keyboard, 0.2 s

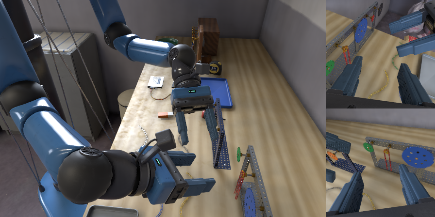R 66 372 287, 81 46 38, 42 0 -91, 60. L 82 366 382, 15 50 -85, -98 0 -17, 60. Base. Camera 566, 0 60 80, 100 1 0

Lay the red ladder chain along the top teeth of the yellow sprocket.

esc
